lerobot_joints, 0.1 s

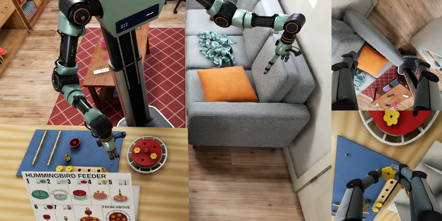R joints -4 30 99 29 -94 17, 413 -397 103, 0 0 -100, 98 -22 0, 13, tips 0 -15 144, 12 15 146, -12 15 146. L joints 45 30 57 22 -105 74, 599 487 274, 0 0 -100, 0 -100 0, 126, tips 0 75 145, 12 -74 147, -12 -74 147. Torso joints 932. Base. Camera 981 -487 1111, -48 35 -80, 61 79 -3
{"right_j1.pos": -3.5, "right_j2.pos": 29.6, "right_j3.pos": 99.4, "right_j4.pos": 29.0, "right_j5.pos": -94.2, "right_j6.pos": 17.3, "right_grip.pos": 11, "right_thumb_x.pos": 0.0, "right_thumb_y.pos": -15.0, "right_thumb_z.pos": 144.4, "right_index_x.pos": 11.5, "right_index_y.pos": 15.3, "right_index_z.pos": 145.7, "right_middle_x.pos": -11.5, "right_middle_y.pos": 15.5, "right_middle_z.pos": 146.0, "left_j1.pos": 45.1, "left_j2.pos": 30.5, "left_j3.pos": 57.4, "left_j4.pos": 22.3, "left_j5.pos": -105.0, "left_j6.pos": 73.9, "left_grip.pos": 100, "left_thumb_x.pos": 0.0, "left_thumb_y.pos": 75.1, "left_thumb_z.pos": 145.5, "left_index_x.pos": 11.5, "left_index_y.pos": -74.1, "left_index_z.pos": 146.5, "left_middle_x.pos": -11.5, "left_middle_y.pos": -74.1, "left_middle_z.pos": 146.5, "t1.pos": 932.3, "forward.pos": 0.0, "left.pos": 0.0, "turn_left.pos": 0.0}

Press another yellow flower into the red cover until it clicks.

{"right_j1.pos": 0.8, "right_j2.pos": 19.4, "right_j3.pos": 100.1, "right_j4.pos": 19.1, "right_j5.pos": -99.8, "right_j6.pos": 11.1, "right_grip.pos": 0, "right_thumb_x.pos": 0.0, "right_thumb_y.pos": -12.5, "right_thumb_z.pos": 143.4, "right_index_x.pos": 11.5, "right_index_y.pos": 13.8, "right_index_z.pos": 145.2, "right_middle_x.pos": -11.5, "right_middle_y.pos": 12.9, "right_middle_z.pos": 145.0, "left_j1.pos": 45.2, "left_j2.pos": 30.5, "left_j3.pos": 57.3, "left_j4.pos": 22.4, "left_j5.pos": -105.0, "left_j6.pos": 73.9, "left_grip.pos": 100, "left_thumb_x.pos": 0.0, "left_thumb_y.pos": 75.1, "left_thumb_z.pos": 145.4, "left_index_x.pos": 11.5, "left_index_y.pos": -74.1, "left_index_z.pos": 146.5, "left_middle_x.pos": -11.5, "left_middle_y.pos": -74.1, "left_middle_z.pos": 146.5, "t1.pos": 932.3, "forward.pos": 0.2, "left.pos": 0.0, "turn_left.pos": 0.0}
